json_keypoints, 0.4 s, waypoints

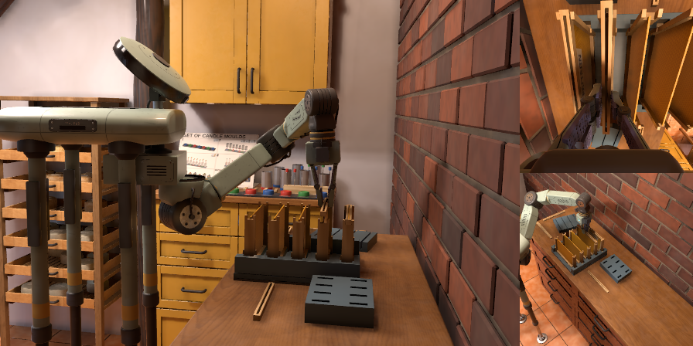R 615 -187 180, 8 -1 -100, -98 17 -8, 13. Base. Camera 439 -1553 411, 1 99 -12, 100 0 2
{"arm": {"points": [605.2, -185.3, 299.6, 631.0, -190.0, 181.3, 598.3, -184.2, 178.7]}, "base": [0.0, 0.0, 0.000]}

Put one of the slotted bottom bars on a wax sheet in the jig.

{"arm": {"points": [603.7, -185.4, 293.7, 624.5, -189.0, 175.1, 604.9, -185.5, 173.3]}, "base": [-0.1, -0.1, 0.000]}
